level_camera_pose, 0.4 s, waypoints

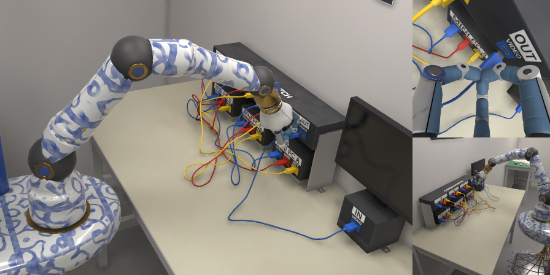R 277 736 1190, 43 83 35, 74 -11 -66, 0, tips 0 -8 133, 6 4 130, -7 6 133. Base. Camera 909, 4 53 84, 100 -7 0
R569684548543583535574489434000t500500500i500500500m500500500 B500500500

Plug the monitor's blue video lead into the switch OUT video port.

R571685548544583535574489434000t500509494i493496495m510492491 B500500501
